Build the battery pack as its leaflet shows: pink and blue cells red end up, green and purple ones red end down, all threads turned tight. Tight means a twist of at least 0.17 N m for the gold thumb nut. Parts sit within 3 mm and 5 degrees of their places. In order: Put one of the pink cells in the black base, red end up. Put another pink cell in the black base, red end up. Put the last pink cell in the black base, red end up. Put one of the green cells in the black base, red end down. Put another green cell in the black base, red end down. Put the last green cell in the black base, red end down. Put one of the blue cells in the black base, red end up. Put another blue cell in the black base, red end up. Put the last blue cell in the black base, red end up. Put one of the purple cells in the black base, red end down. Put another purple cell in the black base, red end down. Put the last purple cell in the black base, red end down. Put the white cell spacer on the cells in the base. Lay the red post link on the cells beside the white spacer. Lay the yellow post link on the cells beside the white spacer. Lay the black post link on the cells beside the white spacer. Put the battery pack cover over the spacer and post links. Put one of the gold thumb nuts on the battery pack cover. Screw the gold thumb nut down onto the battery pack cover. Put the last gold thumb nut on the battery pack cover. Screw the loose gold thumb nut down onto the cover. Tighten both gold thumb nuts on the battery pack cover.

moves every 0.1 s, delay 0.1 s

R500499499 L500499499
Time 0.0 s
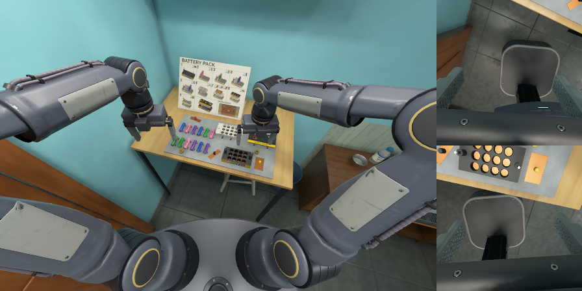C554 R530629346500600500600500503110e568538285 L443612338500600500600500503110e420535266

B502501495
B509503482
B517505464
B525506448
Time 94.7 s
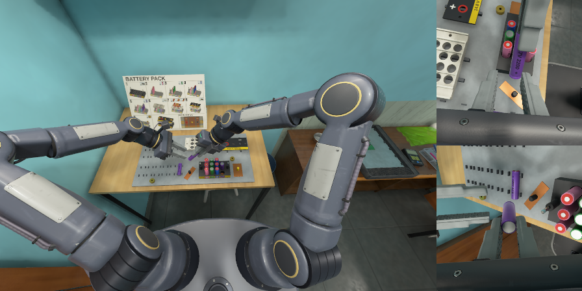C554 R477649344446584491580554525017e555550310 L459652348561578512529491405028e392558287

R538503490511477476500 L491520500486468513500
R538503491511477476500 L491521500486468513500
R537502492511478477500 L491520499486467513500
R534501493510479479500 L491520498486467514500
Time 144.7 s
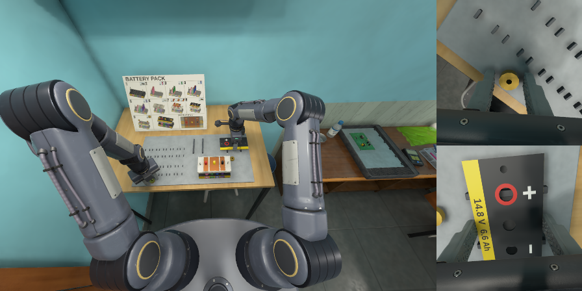C554 R516678384500600500496500600079e548574330 L418684331500600500577500564034e423552304

R492462488
R484464475
R476470463
R472477455
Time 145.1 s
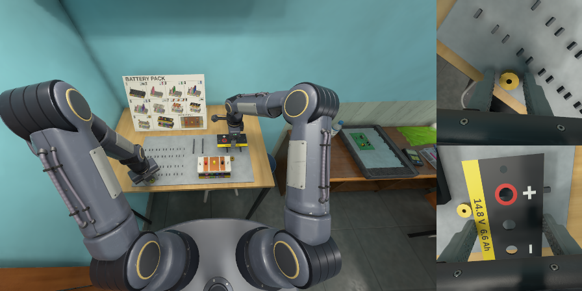C554 R509665373500600500496500600079e547562322 L418684331500600500577500564034e423552305

R471481454
R470483453
R471484454
R474487457
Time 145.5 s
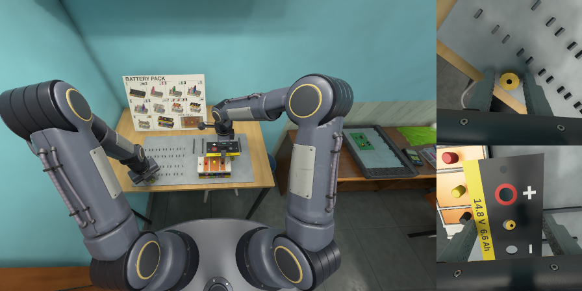C554 R498658356500600500496500600079e543552313 L418684331500600500577500564034e423552305

R478493464
R487503477
R494510489
R499508497
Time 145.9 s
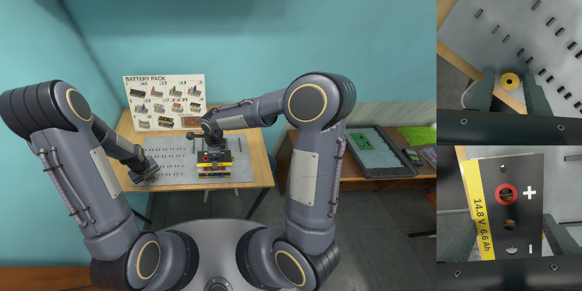C554 R491659345500600500496500600079e539549310 L418684331500600500577500564034e423552305

R500503499
hold
R501499499
R501500499
R501504500
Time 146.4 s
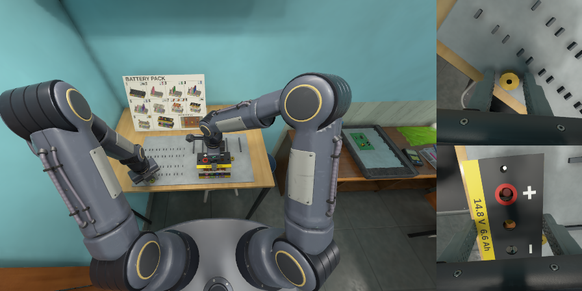C554 R491660345500600500496500600079e539550310 L418684331500600500577500564034e423552305

R501509500
R501511499
R501511499
R500510499
